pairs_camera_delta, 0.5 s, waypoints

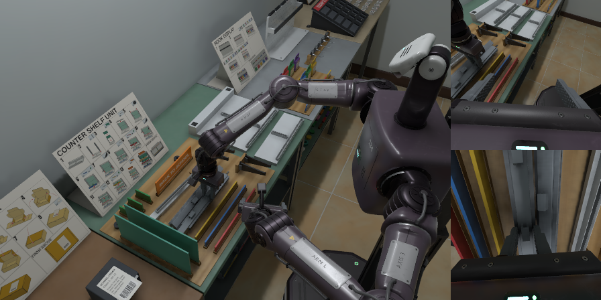R -64 164 1409, -1 72 70, -87 -35 35, 27. L 116 167 1139, 13 -14 98, 99 10 -12, 110. Base. Camera 1137, 0 -72 -69

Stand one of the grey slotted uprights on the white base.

R: position x=+0 y=+0 z=+0 grip=-27 | L: position x=+0 y=+0 z=+0 rotation rx=-0.1 ry=+0.0 rz=+0.0
